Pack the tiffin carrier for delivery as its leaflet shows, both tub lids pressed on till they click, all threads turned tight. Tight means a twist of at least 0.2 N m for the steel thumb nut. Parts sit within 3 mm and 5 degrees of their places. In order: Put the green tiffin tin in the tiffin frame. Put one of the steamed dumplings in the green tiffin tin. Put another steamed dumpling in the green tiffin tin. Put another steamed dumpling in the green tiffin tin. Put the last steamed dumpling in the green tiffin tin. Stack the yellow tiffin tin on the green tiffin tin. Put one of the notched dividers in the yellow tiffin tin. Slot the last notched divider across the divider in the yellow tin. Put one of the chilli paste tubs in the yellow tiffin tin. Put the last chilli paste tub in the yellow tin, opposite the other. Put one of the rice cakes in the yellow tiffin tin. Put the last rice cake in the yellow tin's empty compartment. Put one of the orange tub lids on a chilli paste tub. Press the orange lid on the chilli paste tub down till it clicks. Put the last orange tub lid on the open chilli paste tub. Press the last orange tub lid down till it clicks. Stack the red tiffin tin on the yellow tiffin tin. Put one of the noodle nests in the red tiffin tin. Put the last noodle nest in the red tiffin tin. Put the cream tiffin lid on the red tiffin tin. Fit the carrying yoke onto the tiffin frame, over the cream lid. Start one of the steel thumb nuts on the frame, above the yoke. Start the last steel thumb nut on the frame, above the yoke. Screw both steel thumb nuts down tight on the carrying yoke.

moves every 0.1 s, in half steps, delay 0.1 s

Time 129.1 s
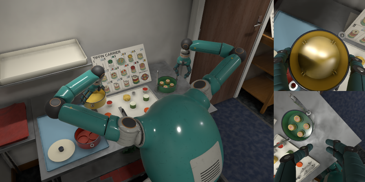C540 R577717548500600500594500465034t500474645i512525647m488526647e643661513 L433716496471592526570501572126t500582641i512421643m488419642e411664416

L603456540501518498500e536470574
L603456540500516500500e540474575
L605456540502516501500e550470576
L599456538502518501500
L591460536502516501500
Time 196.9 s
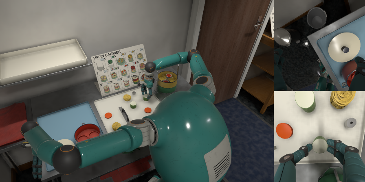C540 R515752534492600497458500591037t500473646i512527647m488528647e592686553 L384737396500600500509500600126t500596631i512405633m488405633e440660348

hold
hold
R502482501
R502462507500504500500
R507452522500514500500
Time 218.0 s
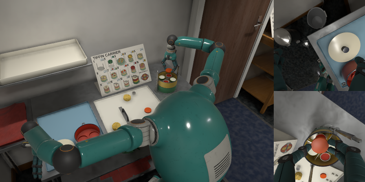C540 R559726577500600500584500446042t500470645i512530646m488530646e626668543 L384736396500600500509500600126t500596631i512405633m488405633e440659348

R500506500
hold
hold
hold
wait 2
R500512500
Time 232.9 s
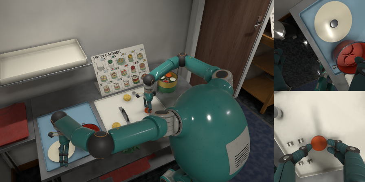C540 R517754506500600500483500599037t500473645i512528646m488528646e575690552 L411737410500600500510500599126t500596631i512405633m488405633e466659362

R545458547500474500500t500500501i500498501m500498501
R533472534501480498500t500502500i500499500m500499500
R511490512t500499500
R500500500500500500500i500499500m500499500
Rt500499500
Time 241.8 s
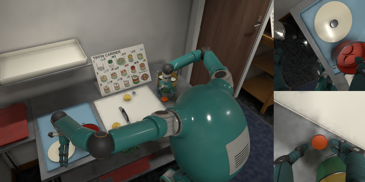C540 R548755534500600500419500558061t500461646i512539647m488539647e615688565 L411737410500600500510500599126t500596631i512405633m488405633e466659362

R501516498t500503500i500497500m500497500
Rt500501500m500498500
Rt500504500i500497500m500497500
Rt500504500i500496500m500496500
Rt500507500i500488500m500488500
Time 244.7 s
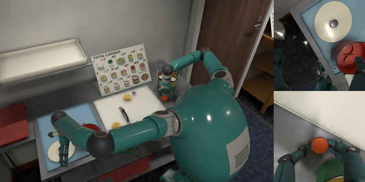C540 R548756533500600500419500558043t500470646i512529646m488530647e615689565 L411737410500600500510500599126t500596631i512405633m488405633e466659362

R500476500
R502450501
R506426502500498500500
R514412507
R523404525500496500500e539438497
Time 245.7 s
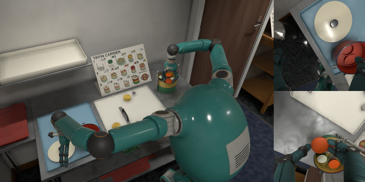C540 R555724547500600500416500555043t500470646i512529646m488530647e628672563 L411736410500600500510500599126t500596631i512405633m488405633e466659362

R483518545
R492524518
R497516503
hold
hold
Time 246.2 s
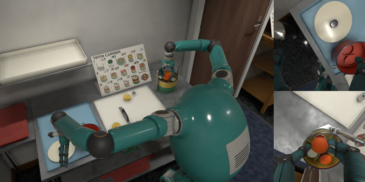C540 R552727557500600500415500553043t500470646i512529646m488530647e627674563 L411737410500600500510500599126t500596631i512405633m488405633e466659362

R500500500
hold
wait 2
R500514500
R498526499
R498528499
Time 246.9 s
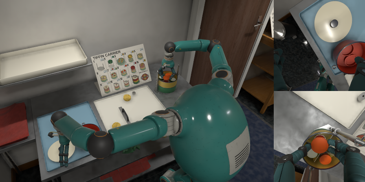C540 R552729557500600500415500553043t500470646i512529646m488530647e627674563 L411737410500600500510500599126t500596631i512405633m488405633e466659362

R498526499
R500524500
R502520501
R500510500
R500504500t500503499i500498500
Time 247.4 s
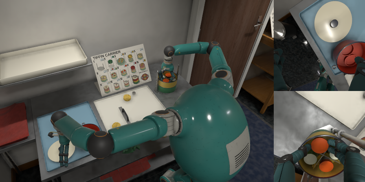C540 R552735557500600500415500553043t500470646i512529646m488530647e627678564 L411737410500600500510500599126t500596631i512405633m488405633e466659362

Rt500501500i500499500m500499500
Rt500499500i500501500m500501500
Rt500498500i500502500m500502500
Rt500498500i500503500m500503500
Ri500502500m500502500
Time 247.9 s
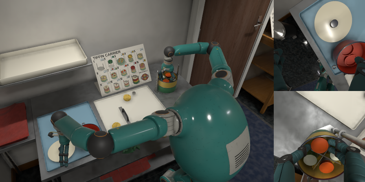C540 R552736557500600500415500553045t500468646i512531647m488531647e627678564 L411737410500600500510500599126t500596631i512405633m488405633e466659362

Ri500501500m500501500
Rt500498500
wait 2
R500488500
R500478500t500500499
R500484500t500505499i500497499m500497499
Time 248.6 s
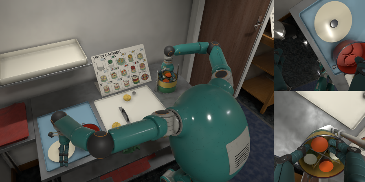C540 R552734558500600500415500553049t500466646i512532647m488533647e627677564 L411737410500600500510500599126t500596631i512405633m488405633e466659362

Rt500509498i500494499m500494499
Rt500502500i500498500m500498500
Rt500505499i500495499m500494499
Rt500503501i500494500m500494500
Rt500503501i500494501m500494501
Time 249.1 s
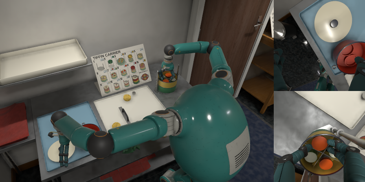C540 R552733558500600500415500553037t500473644i512527646m488527646e627677564 L411737410500600500510500599126t500596631i512405633m488405633e466659362

Rt500507498i500495499m500495499
Rt500502501i500499501m500498501
Rt500503501i500496501m500496501
Rt500499501i500500501m500500501
Rt500511496i500491497m500491497
Rt500501500i500499500m500498500
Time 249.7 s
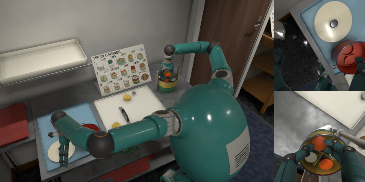C540 R552733558500600500415500553025t500478645i512521647m488521647e627677564 L411737410500600500510500599126t500596631i512405633m488405633e466659362

R500510500t500506499i500495499m500494499
R500520500t500496502i500502501m500502501
R500522500
R501522498m500504501
R503524499t500496502
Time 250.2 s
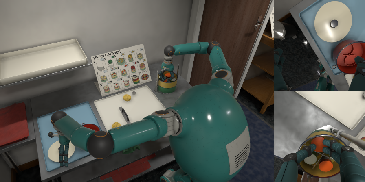C540 R552735558499600500415499553016t500483644i512516645m488515645e626678564 L411736410500600500510500599126t500596631i512405633m488405633e466659362

R503518499t500496502i500504502m500505502
R502500501t500495502i500505502m500506502
R500482500
R500480500t500495502i500504502m500506502
Rt500499500i500499500m500500501
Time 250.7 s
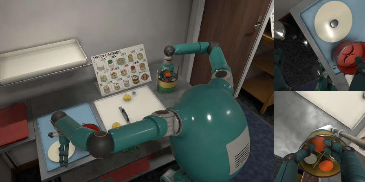C540 R552734558500600500415500553023t500479646i512520647m488520647e626677564 L411737410500600500510500599126t500596631i512405633m488405633e466659362

R500496500t500501500m500498500
Rt500502499m500497499
hold
hold
R500468500
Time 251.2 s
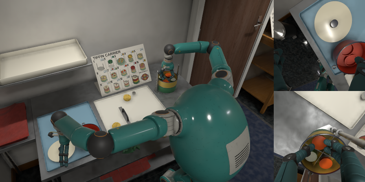C540 R552732557500600500415500553022t500480645i512519647m488519647e626677564 L411736410500600500510500599126t500596631i512405633m488405633e466659362

R499438502e497468497
R500436500
R501452498
R500472500
hold
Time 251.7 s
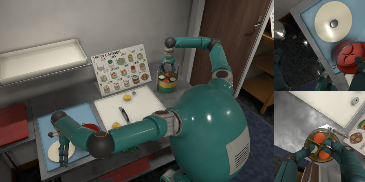C540 R552719557499600500415500553022t500480645i512519647m488519647e626671563 L411736410500600500510500599126t500596631i512405633m488405633e466659362

hold
R500500500
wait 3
R518498502500522500500 L515504530502506507500
R539494505500546500500 L532508562506514515500
R552492507500558500500 L545508585505520521500
R556492504499560497500 L551510598506522525500
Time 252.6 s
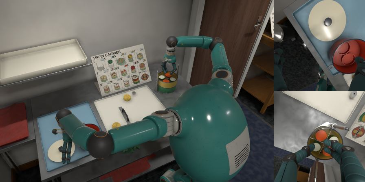C540 R556718558499600500425500567022t500480645i512519647m488519647e630670562 L414737417494600502515498599126t500596631i512405633m488405633e466659362

R554492504499562497500 L550514602506524525500
R554492504500562500500 L547514597505522523500
R555494506500562500500 L538510574504518518500
R555494506499564497500e557480475 L527506551504512514500
R555496506499562497500 L512502525502506507500
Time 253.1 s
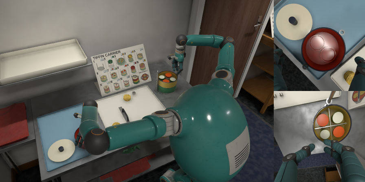C540 R572716559499600500476500597022t500480645i512519647m488519647e646666557 L427740442474596510535499594126t500596631i512405633m488405633e461661367

R554496510500562500500
R553500512500562500500 L500500500
R554502514501562498500
R554504516499562497500
R553506518498562499500
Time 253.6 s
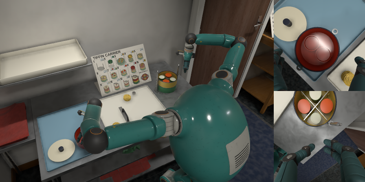C540 R587715562500600500535500593022t500480645i512519647m488519647e660662549 L429741446471595512538500593126t500596631i512405633m488405633e460662369

R552508520500562500500
R551508518501558498500
R544506515501548498500
R532504511500536500500
R515502505500518500500
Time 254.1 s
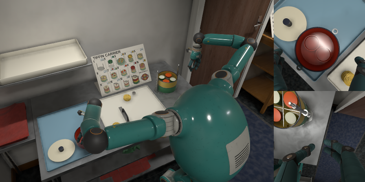C540 R601717566500600500580500561022t500480645i512519647m488519647e671660540 L429741446471595512538500593126t500596631i512405633m488405633e460662369

hold
R500502500
hold
R500500500500500500500 L497502501t500499500m500499499
L490518499t500497502i500502501m500501500
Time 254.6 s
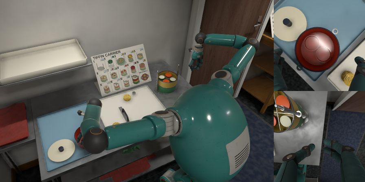C540 R603717567500600500584500554022t500480645i512519647m488519647e672659538 L429741446471595512538500593126t500596631i512405633m488405633e460662369

L480534497i500504502m500502501
L479538499i500502501m500501501
L485534501t500493505i500506504m500506504
L491528501t500501500i500501501m500501500
L493522502t500495503i500507504m500505503
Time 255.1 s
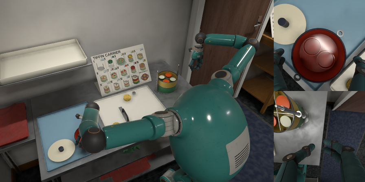C540 R603717567500600500584500554022t500480645i512519647m488519647e672659538 L424748446472595512538500592126t500592634i512408635m488407635e458665371

Lt500501500i500501500m500501500
L500504500m500501501
Li500498499
Lt500493505i500506505m500508506
Lt500487508i500510507m500513508
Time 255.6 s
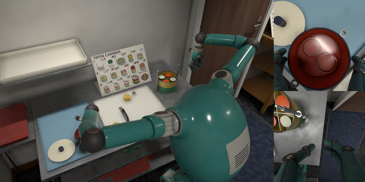C540 R603717567500600500584500554022t500480645i512519647m488519647e672659539 L424752446471595512538500593126t500591635i512411636m488410636e457666372

Lt500487508i500511507m500513508
Lt500495503i500512506m500508504
Li500501501m500504502
Lt500486506i500508503m500512505
Lt500475509i500516506m500519507
Lt500472509i500519506m500522507
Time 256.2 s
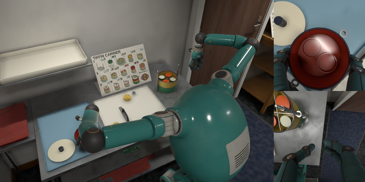C540 R603717567500600500584500554022t500480645i512519647m488519647e672659539 L424751446471595512538500592126t500583641i512419642m488418642e457666372

Lt500472509i500520507m500523508
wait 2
L500480500
L503458503
L514452520500504500500
L529458538500506500500
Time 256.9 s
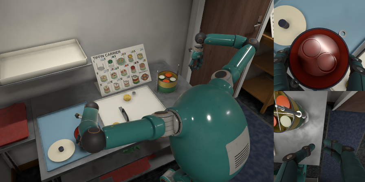C540 R603717567500600500584500554022t500480645i512519647m488519647e672660539 L424746447472595512538500592126t500582641i512420642m488419642e458665371

L546456558500510500500
L559452573500514500500
L568454578498514499500e472508558
L571462582499514497500e470506568
L574470585501516498500
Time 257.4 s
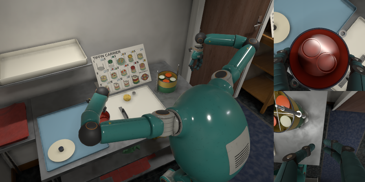C540 R603717567500600500584500554022t500480645i512519647m488519647e672659539 L440734465473595515548500588126t500582641i512420642m488419642e453666380

L577482584500516500500
L574488585500516500500
L578492586500516500500
L578492586500516500500e491510605
L580490587500518500500e502502611
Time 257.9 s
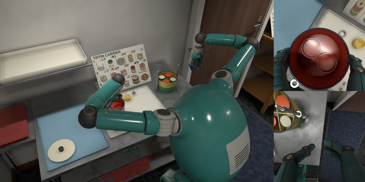C540 R603717567500600500584500554022t500480645i512519647m488519647e672659539 L462730488476595518561500579126t500582641i512420642m488419642e447671405

L578488586500518500500
L578486586502516501500
L571480582502516501500
L567482576500516500500
L554486559502512501500
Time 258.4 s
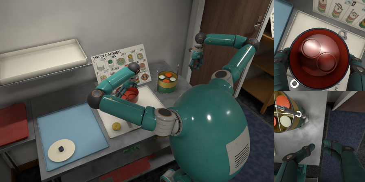C540 R603717567500600500584500554022t500480645i512519647m488519647e672659539 L483726512479595522573501568126t500582641i512420642m488419642e451672435

L537490540502508501500
L517496518
hold
hold
L500498500i500519506m500524508
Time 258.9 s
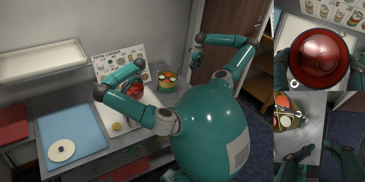C540 R603717567500600500584500554022t500480645i512519647m488519647e672659539 L490724519479595523576501565126t500582641i512420642m488419642e456672446

hold
B500500495
B500500481
B501499464
B501499452
B501499451
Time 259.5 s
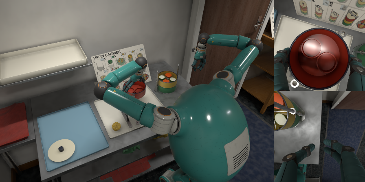C540 R611717565500600500587500549022t500480645i512519647m488519647e678659534 L495724524481595525580500560126t500582641i512420642m488419642e457672454

B501500462
B500500481
hold
hold
hold
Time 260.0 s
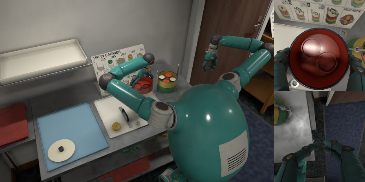C540 R626717562500600500592500539022t500480645i512519647m488519647e689659522 L506724534484595526586501551126t500582641i512420642m488419642e460672469

L500500500
hold
hold
L504482525498512499500
L509464554497524497500
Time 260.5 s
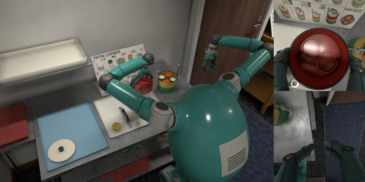C540 R625717562500600500592500539022t500480645i512519647m488519647e689659523 L506724535484595526587501550126t500582641i512420642m488419642e460672468

L508450581497532497500
L504444594499538497500
L507442602499540497500
L517444605501538498500
L535452601503538497500
